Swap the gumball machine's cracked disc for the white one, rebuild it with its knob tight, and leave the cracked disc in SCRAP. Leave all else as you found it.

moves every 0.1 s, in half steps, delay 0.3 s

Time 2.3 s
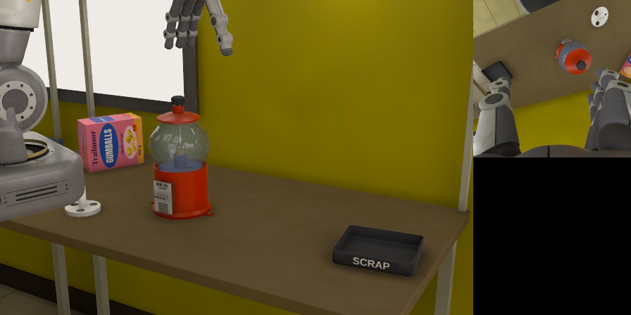C517 R480543607500600500439500579152t500408676i530590678m500590678r470590678e419460531

hold
Ri500503499r500503499
Ri500513494r500513494
Ri500520490r500520490
Ri500528482r500528482
Ri500522485r500522485
Ri500515489r500515489
Ri500507494r500507494
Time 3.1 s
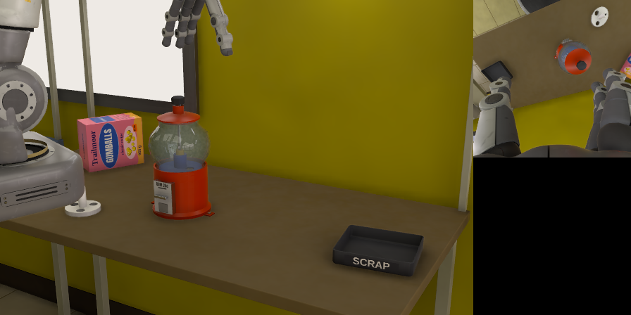C517 R480543607500600500439500579152t500408676i530609669m500590678r470609669e419460531

hold
Rt500501500m500499500
R497500504500506500500t500509500m500491500
R493500509500518500500t500512500m500488500
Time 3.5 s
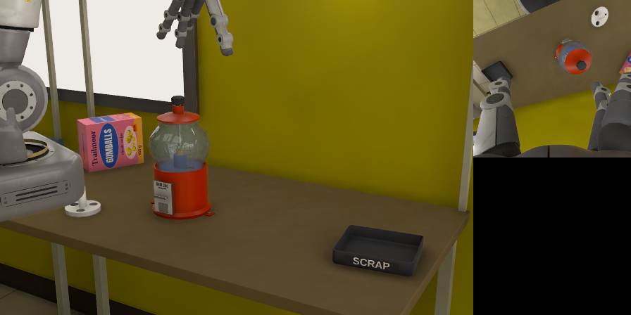C517 R480543607500600500439500579152t500407676i530622659m500590678r470622659e419460531

R488500512500530500500t500511500m500489500
R486498516500542500500t500509499m500490499
R485498518500552500500t500508499m500489499
R485500518500560500500t500507499m500489499
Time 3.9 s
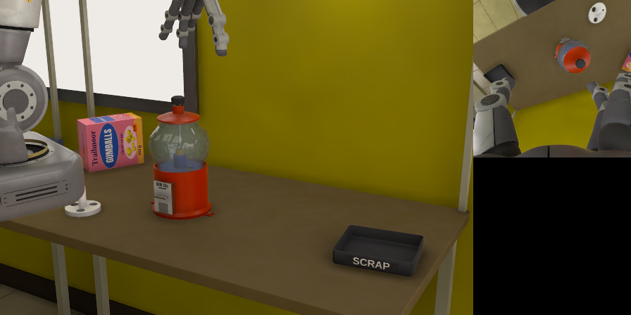C517 R479543608500600500450500586137t500418676i530621661m500578679r470621661e419460531

R485502518500566500500t500506500m500488500
R486502516500568500500t500507500m500487500
R486502516500568500500t500508500m500487500
R488504514502568500500t500509500m500487500
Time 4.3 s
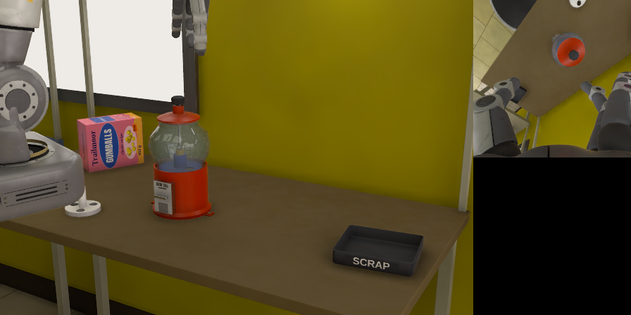C517 R476543612500600500493500600115t500427676i530621661m500565678r470621661e419460533

R488504514502566500500t500509500m500488500
R488504514500566500500t500509500m500488500
R488504514500568500500t500509500m500488500
R488504514500568500500t500510500m500488500
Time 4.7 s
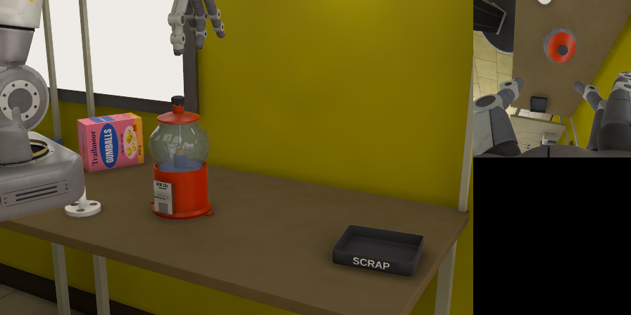C517 R473544616500600500544500590091t500435676i530621661m500550678r470621661e419460534

R488504512500566500500t500510500m500495500
R488506512500568500500t500510500m500495500
R488508514502568500500t500511500
R490508515502568500500t500512500
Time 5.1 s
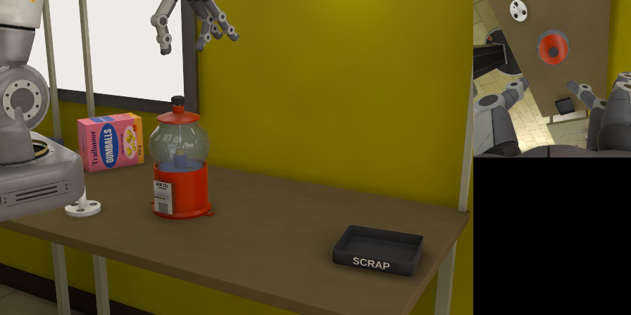C517 R470545619500600499583500556068t500445676i530621661m500537678r470621661e419461536

R488508514500566500500t500512500
R488510512500566500500t500503499m500494499
R488512512500568500500t500512497i500501499m500479494r500501499
R488514512500568500500t500503500i500504496m500497500r500504496
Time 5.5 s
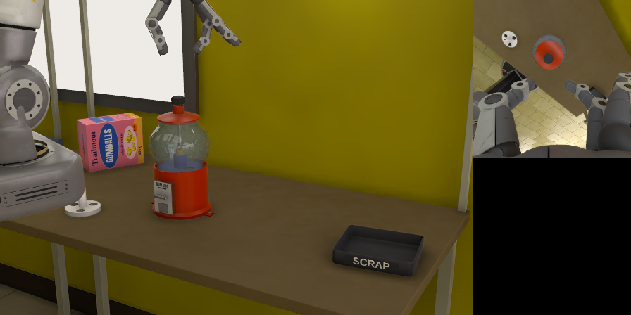C517 R468546622500600500600500507054t500458676i530621661m500535678r470621661e418461538

R490518513500564500500t500513498i500502499m500488497r500502499
R492522511500558500500t500500501i500505496m500512503r500505496
R493526507500548500500i500505496r500505496
R495530503500534498500
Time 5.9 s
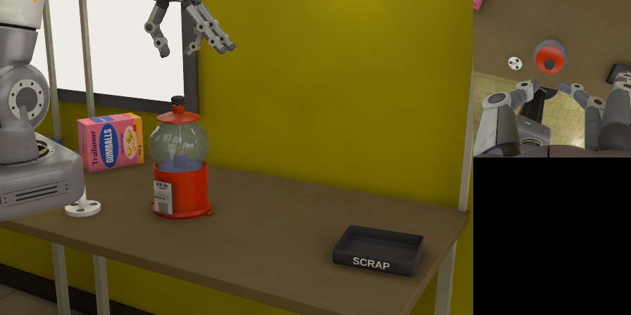C517 R465550625500600500590500457036t500465675i530620661m500524676r470620661e418462540

R498530502500520498500i500501499
R500528500i500501499
R502520498
hold
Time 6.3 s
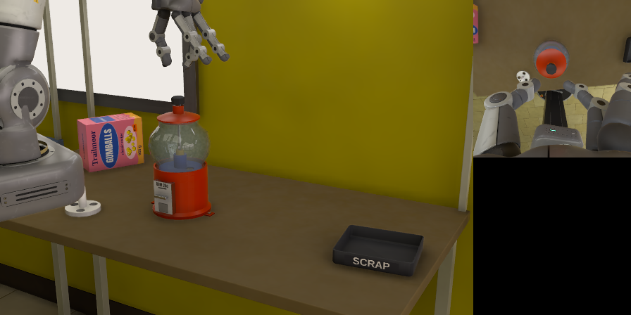C517 R464556626500600499575499434045t500465675i530623658m500533678r470624658e418462542

R500500500
hold
hold
hold
R500504500500514500500
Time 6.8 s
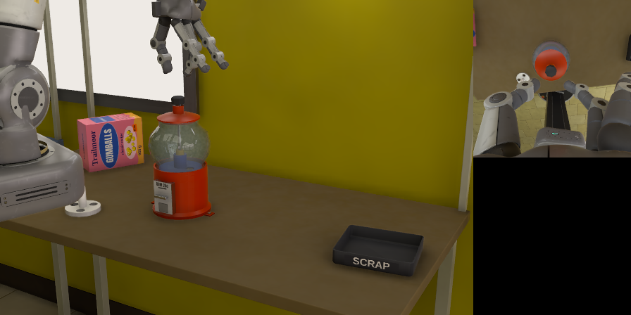C517 R464559626500600500575499434046t500464676i530623658m500534678r470623659e419463543

R500510500500528500500
R498514500500536500500
R498516500500542500500
R500516500502546500500
R502518502502546500500
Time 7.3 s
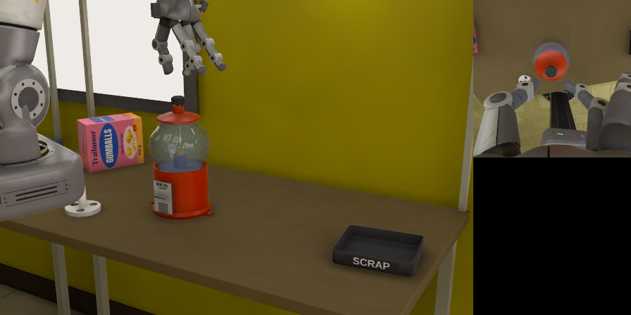C517 R464560626500600500565499424046t500464676i530623658m500534678r470623659e418463543

R500518502500546500500
R498520500500546500500
R498524500500546500500
R500526500500546500500
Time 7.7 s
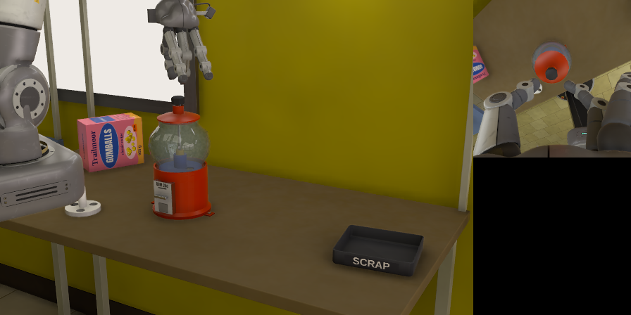C517 R464564627500600500534500406046t500464676i530623658m500534678r470623659e418463545

R500532502500542500500
R500538500500536500500
R500534498500522500500
R500526500
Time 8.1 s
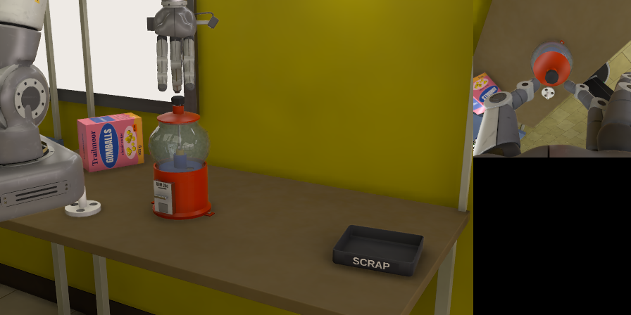C517 R464569627500600500499500400046t500464676i530623658m500534678r470623659e418464547

R500514500
hold
hold
hold
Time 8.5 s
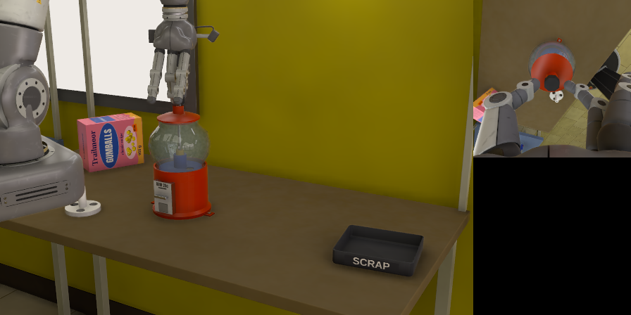C517 R464576627500600500486500401046t500464676i530623658m500534678r470623659e419465549

hold
Rt500508500i500501499m500492500
Rt500511500m500489500
Rt500511500m500488500
Rt500511500i500502498m500489500
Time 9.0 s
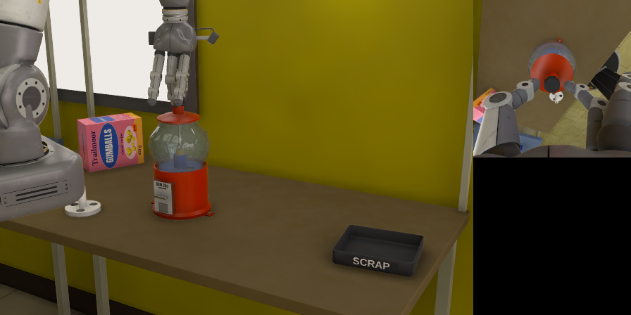C517 R464576627500600500486500401044t500465676i530623658m500533678r470623659e419465549

R500500500t500504499i500501498m500493498r500501499
Rt500514494i500499501m500476489r500498502
Rt500525488i500495504m500461479r500494505
Rt500528487i500493505m500458477r500491507
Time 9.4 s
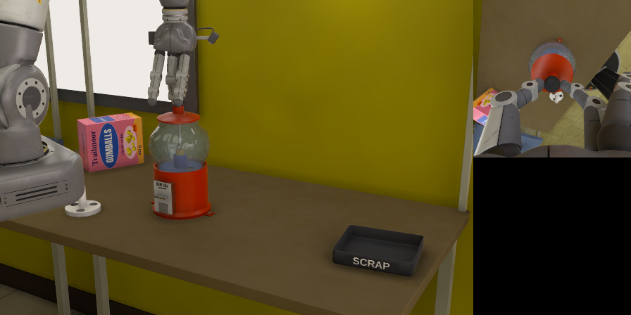C517 R464576627500600500486500401028t500473677i530622660m500525679r470623659e419465549

Rt500530487i500492506m500457477r500491507
R500498500500498500500i500492506r500494505
R500498500500482500500i500492505r500497502
R500498500500460500500i500492505
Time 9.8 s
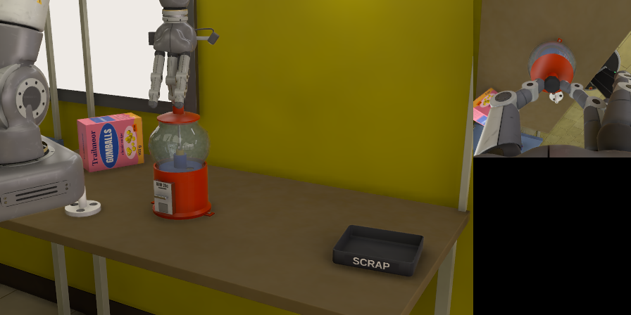C517 R464577627500600500486500401025t500474675i530614666m500523677r470612668e419465549

R500498500500432500500r500498501
R500498500500410500500i500494503r500497502
R500498500502402500500
R500498500502400500500i500495503r500496502
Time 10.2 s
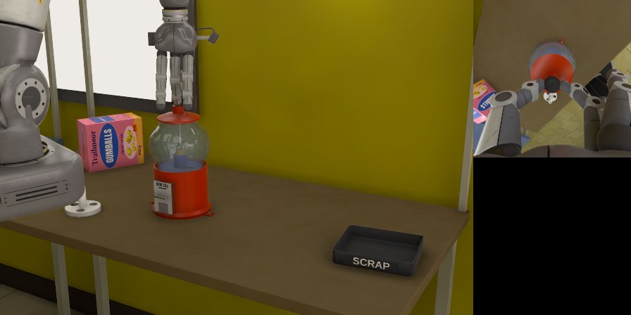C517 R464577627500600500517500401025t500474675i530605671m500523677r470608670e420465549

R500498500500400500500i500495503r500499501
R500498500500400500500
R500498500500402500500i500498501r500499501
R500498500500402500500r500502499
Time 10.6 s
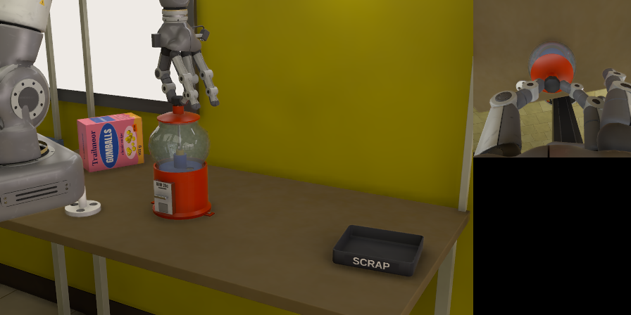C517 R464577627500600500580500440025t500474675i530600674m500523677r470605672e422465548

R500498500500400500500
R500498498500400500500
R500498498500400502500
R500498500500400502500
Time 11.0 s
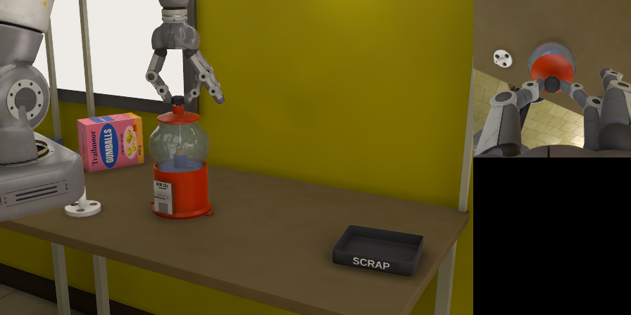C517 R464577627500600500599500513025t500474675i530598676m500523677r470606672e424465546

R500498500500402500500
R500498498500400500500e518502490
R500498500500400500500
R500498500500400500500
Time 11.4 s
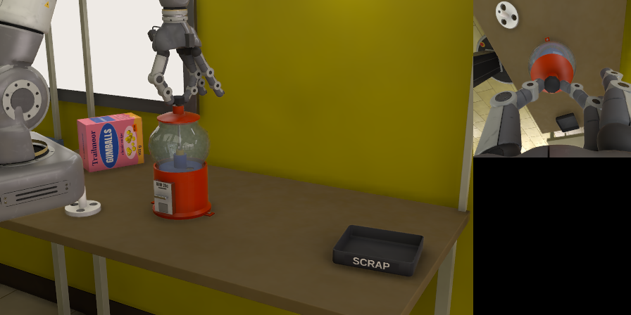C517 R464576627500600500563500578025t500474675i530598676m500523677r470606672e427465545

R500498500500400500500
R500498500500402500500
R500498500498400500500
R500498500498400500500
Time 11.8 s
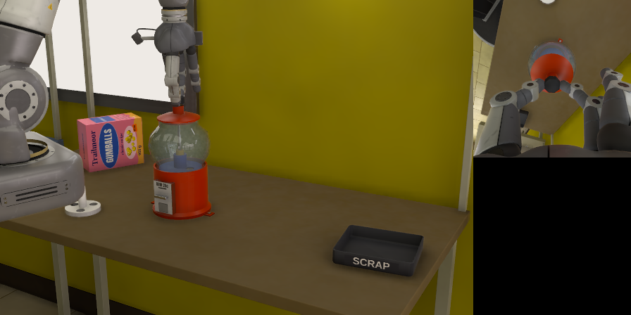C517 R464576627500600500490500600025t500474675i530598676m500523677r470606672e430466543

R500498500500402500500
R500498500500400500500
R500498500500400500500
R500498500500400500500
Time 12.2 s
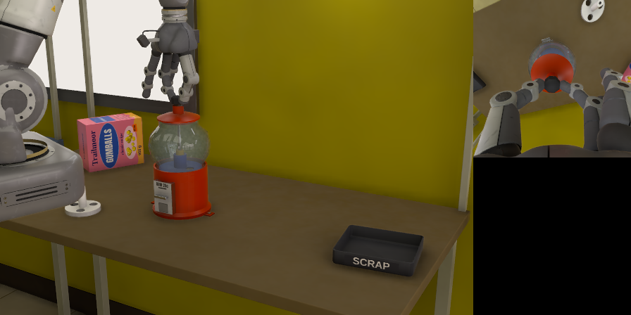C517 R464576627500600500424500565025t500474675i530598676m500523677r470606672e433466542

R500498500500400500500
R500498500500408500500
R500498500500444500500
hold
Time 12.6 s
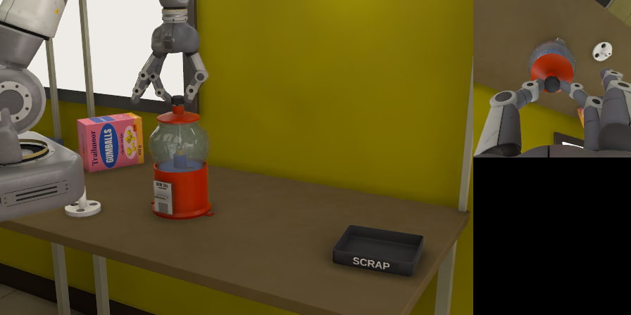C517 R464576627500600500400500493025t500474675i530598676m500523677r470606672e437467540

hold
hold
R500498500500500500500
Rt500522491m500466484r500501499
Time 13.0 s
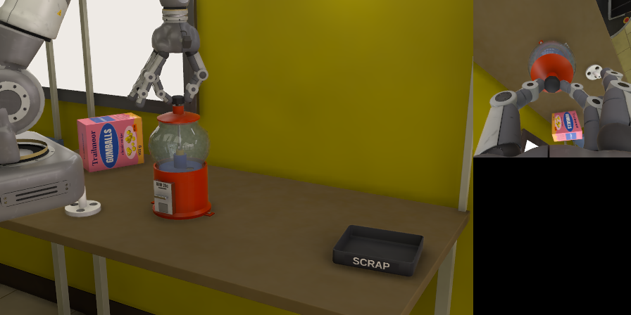C517 R464576627500600500405500469025t500474675i530598676m500523677r470606672e439468539

R500498500500502498500t500508497m500488496r500501500
R500498500500506498500t500499500m500501500
R500498500500516500500t500498500m500502500r500501499
R500498500500532500500t500497500m500502500
R500500500500562500500t500496500m500503500
R500500500500588500500t500494500i500513492m500505500r500509494
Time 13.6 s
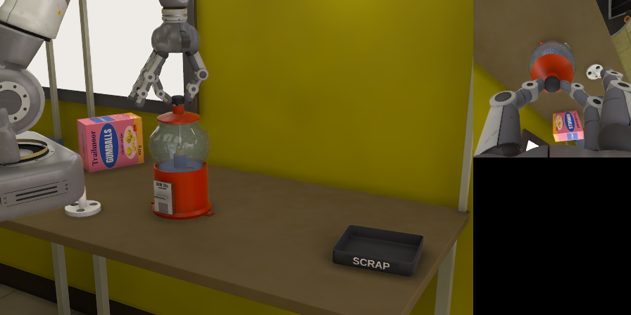C517 R464576627500600500404500472029t500473675i530598676m500525678r470605672e438468540

R500500500500600500500t500496500i500516490r500514490
R500500500500602500500i500516490m500503500
R500500500500602500500i500516489r500509492
R500500500500602500500i500512491r500507494
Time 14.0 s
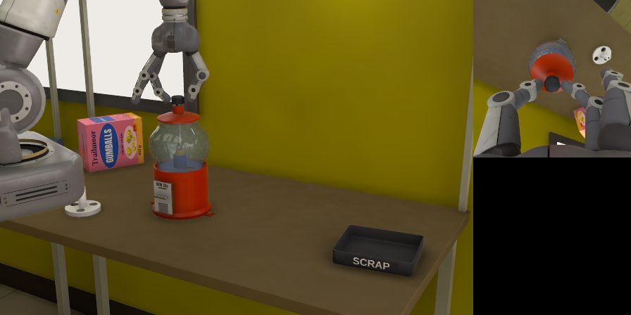C517 R464576627500600500403500525038t500468675i530603672m500529678r470610669e435467541

R500500498500602500500i500508493
R500500498500602500500r500504497
R498500500500602500500i500501499
R500498500500602500500i500503497e494498503
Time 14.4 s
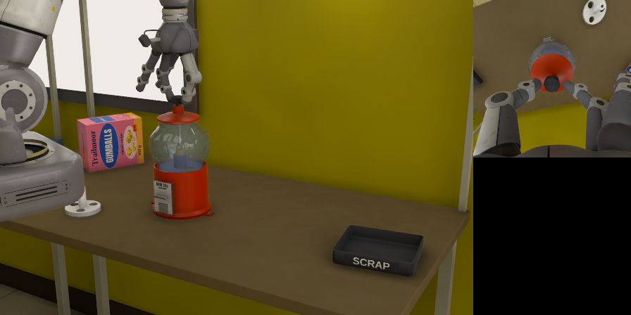C517 R464576627500600500449500586041t500467675i530622659m500531678r470622659e431466543

R500498500500600500500i500503497
R500500498500598500500i500505496
R498500500500598500500r500501499
R500500500500598500500
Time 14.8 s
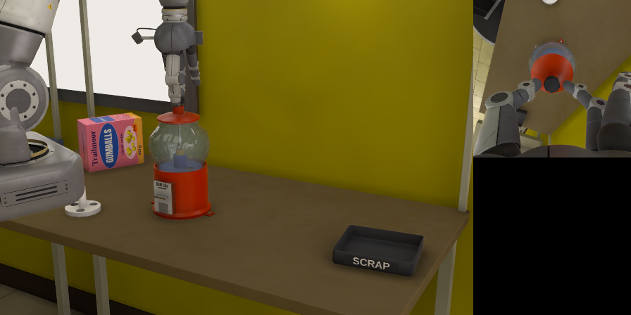C517 R464576627500600500526500597041t500467675i530621661m500531678r470624658e429466544

R500500500500596500500
R500500500500596500500
R500500500500598500500r500502498
R500500500500598498500
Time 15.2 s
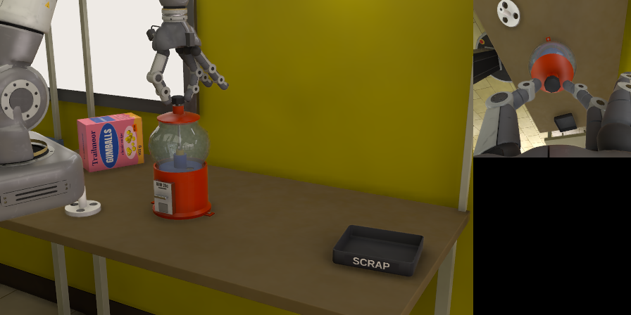C517 R464576627500600500585500552041t500467675i530623659m500531678r470623658e426465546

R500500500500596498500
R500500500500596500500
R500500500500598500500
R500500500500598500500
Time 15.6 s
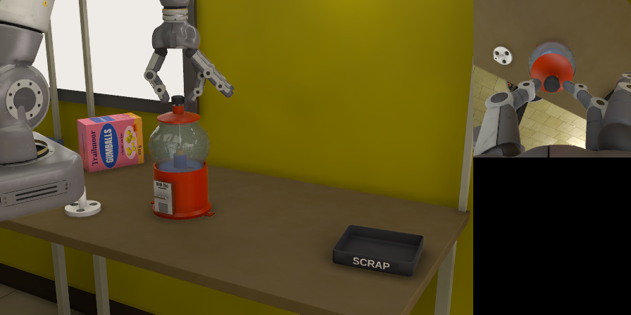C517 R464576627500600500598500480041t500467675i530623658m500531678r470623659e423465547

R500498500500598500500
R500498498500598500500
R500500500500596500500
R500500500500596498500
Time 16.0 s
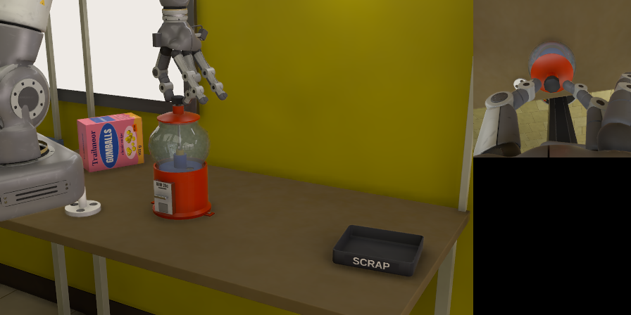C517 R464576627500600500558500418041t500467675i530623658m500531678r470623659e421465548

R500500500500598498500
R500500500500594500500
R500500500500560500500
R502500500500520500500
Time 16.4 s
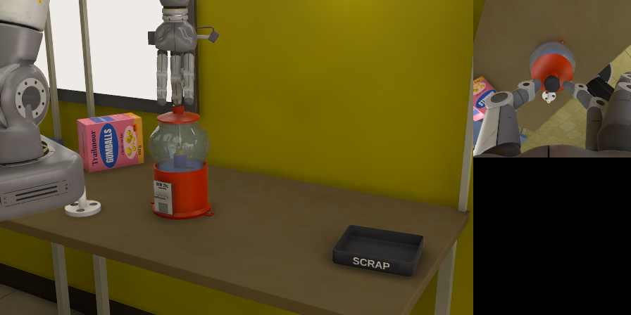C517 R464576627500600500486500401041t500467675i530623658m500531678r470623659e418465549

hold
hold
Rt500503500i500501499m500497500r500502498
R498502498500498500500t500511500m500488500
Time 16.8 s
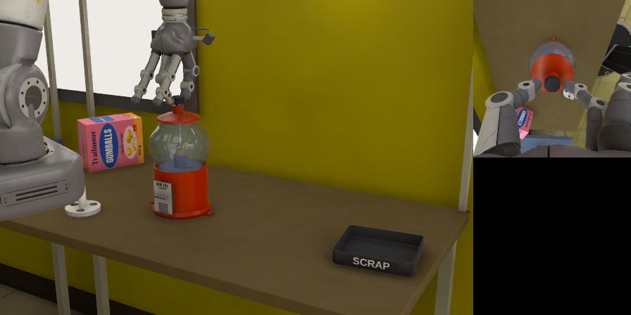C517 R464576627500600500451500413041t500467675i530623658m500531678r470623659e418465550

hold
R500500500500500500500t500511500i500502498m500489500
Rt500503499i500502498m500495498r500502498
R500500500500494500500t500510496i500499501m500482492r500499501
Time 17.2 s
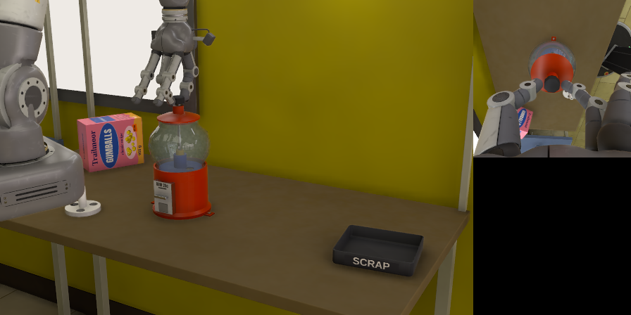C517 R464576627500600500452500412029t500472676i530622659m500525679r470622660e418465550

R500500498500460500500t500517492i500495504m500471486r500495504
R500500500500422500500t500519492i500492506m500469486r500492506
R500498500500404500500t500521492i500491507m500468486r500491507
R500498500500402500500i500492506r500492506
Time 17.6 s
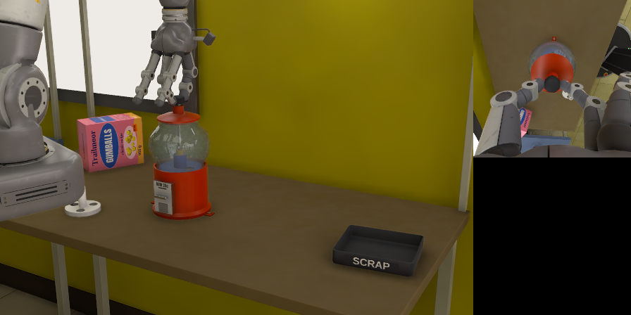C517 R464576627500600500464500407027t500473676i530620661m500523678r470620661e418465550

R500498500500402500500i500492505r500492505
R500498500500402500500i500494504r500496503
R500498500500402500500i500495503r500497502
R500498500500404500500i500494503r500496502e516500490
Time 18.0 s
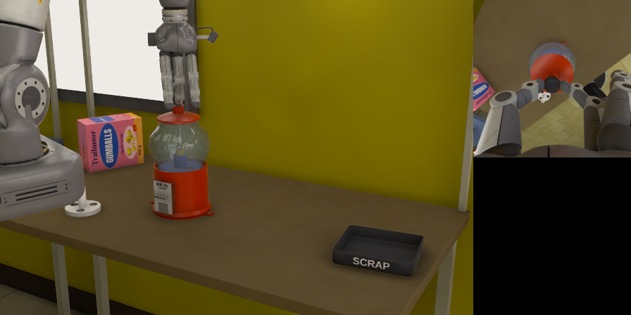C517 R464577627500600500537500407026t500474675i530610669m500523678r470609669e420465549

R500498498500404500500i500495503r500499501
R500498498500402500500i500495502r500499501
R500498500500402500500i500495502r500497501
R500498500500402500500r500500499
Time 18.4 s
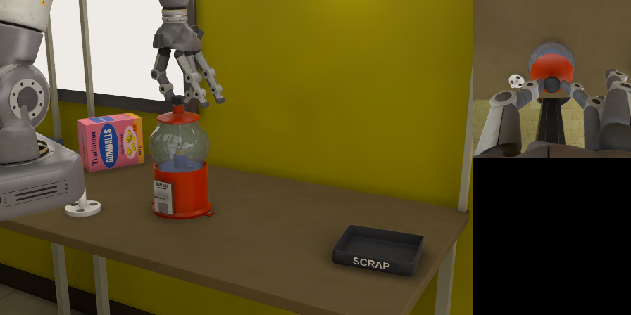C517 R464576627500600500590500457026t500474675i530603673m500523678r470605672e423465547

R500498500500404500500i500495502r500502499
R500498500500404500500
R500498500500402500500
R500498498500402500500
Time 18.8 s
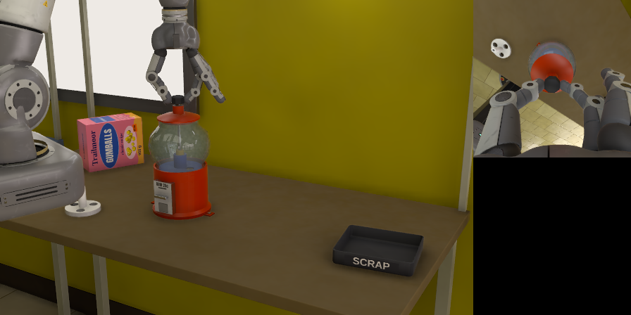C517 R464576627500600500595500531026t500474675i530597675m500523678r470601674e425465546

R500498498500402500500
R500498500500400500500
R500498500500400500500
R500498498500398500500
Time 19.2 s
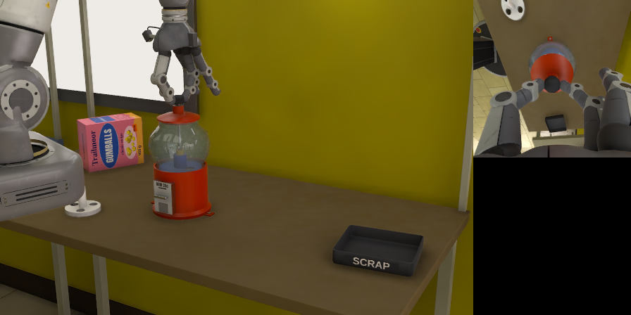C517 R464576627500600500548500588026t500474675i530595676m500523678r470606672e428465544

R500498498500398500500
R500498498500398500500
R500498500500398500500
R500498500500398500500
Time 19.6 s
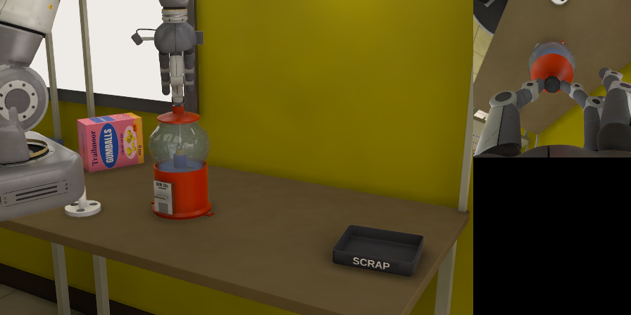C517 R464576627500600500472500596026t500474675i530595676m500523678r470606672e431466543

R500498500500398500500e522506489
R500498498500398500500
R500498498500398500500
R500498500500398500500
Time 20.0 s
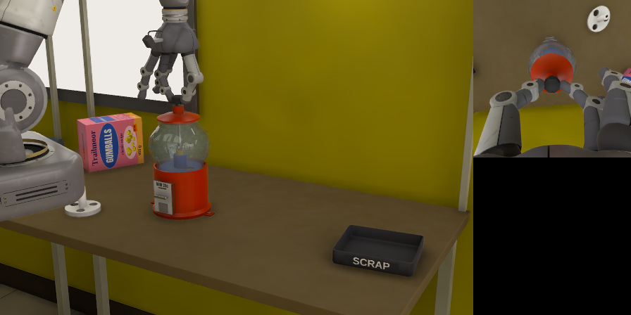C517 R464576627500600500412500548026t500474675i530595676m500523678r470606672e435467541

R500498500500410500500
R500498498500450500500
R500498498500486500500
hold
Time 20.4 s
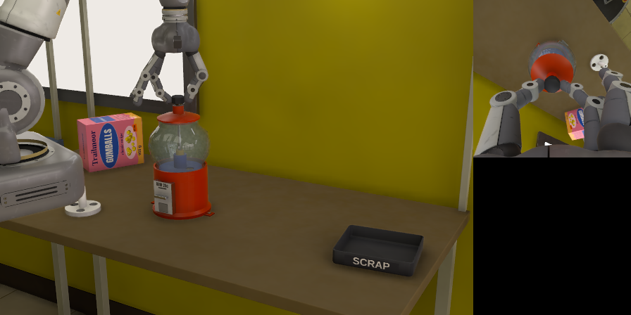C517 R464576627500600500403500475026t500474675i530595676m500524678r470606672e439468539

hold
R500498500500502500500t500514496m500478492r500501499
R500498500500506500500t500503499m500495499r500501500
R500498498500516500500t500499500m500501500
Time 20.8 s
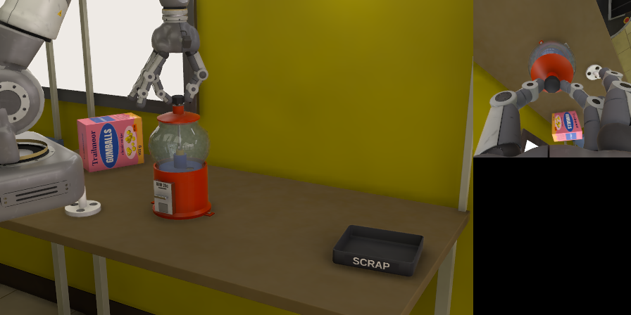C517 R464576627500600500405500469026t500474675i530595676m500523678r470606672e439468539

R500498498500532500500t500498500m500502500r500501499
R500498500500560500500t500497500m500503500
R498500500500586500500t500495500i500504498m500505500r500502499
R500500500500598500500t500494500i500515492m500505500r500511493
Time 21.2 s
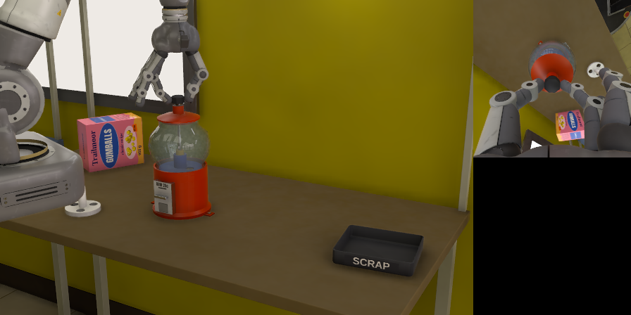C517 R464576627500600500402500482030t500472676i530595676m500526679r470606672e438468539

R500500500500600500500t500496500i500520488r500513491
R500498500500600500500i500519488r500512491
R500500500500600500500i500516489r500509492
R500500500500598500500r500506495
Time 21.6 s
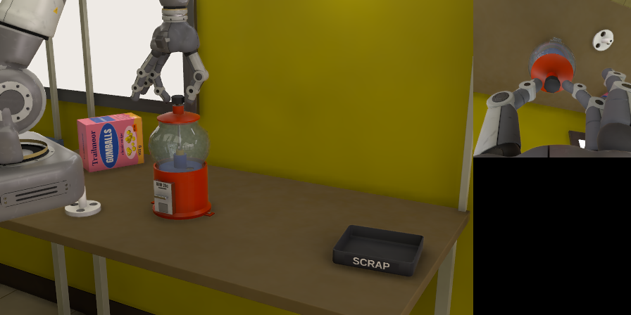C517 R464576627500600500414500550041t500467676i530607670m500531679r470613666e434467541

R500500500500598500500i500506495r500505496
R500500500500600500500
R498500500500600500500r500504496
R500500500500598500500i500504497
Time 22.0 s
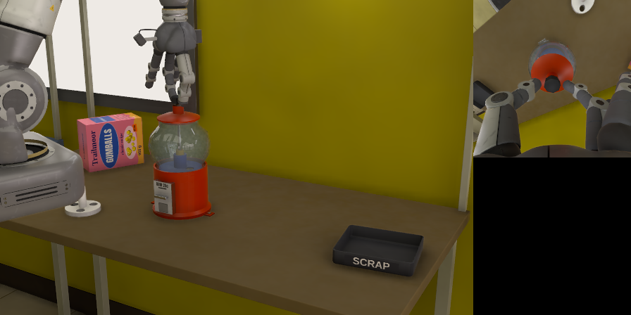C517 R464576627500600500473500596042t500467676i530623658m500532679r470621661e431466543

R500500500500598500500r500503497
R500500498500598500500i500503497r500505496
R500500498500600500500r500503497
R500498500500600500500r500503497
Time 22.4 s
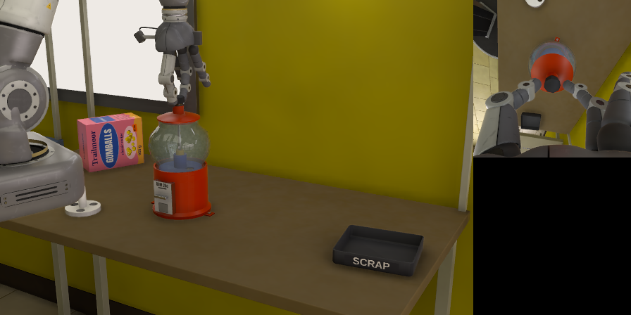C517 R464576627500600500547500588042t500467676i530624658m500532679r470621660e428466545

R500498500500598500500r500501499
R498500500500598500500
R498500500500598500500
R500500500500598500500
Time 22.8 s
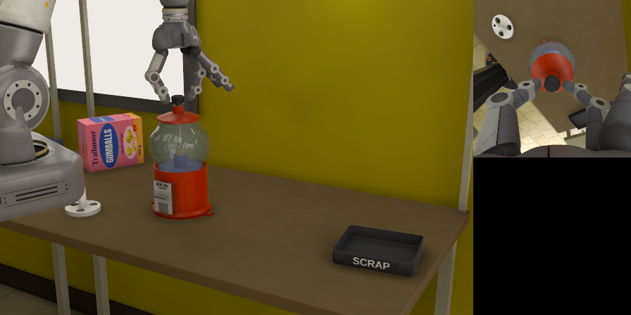C517 R464576627500600500595500530042t500467676i530625657m500532679r470625657e425465546

R500500500500600498500
R500500500500600498500
R500500500500600500500
R500500500500598500500
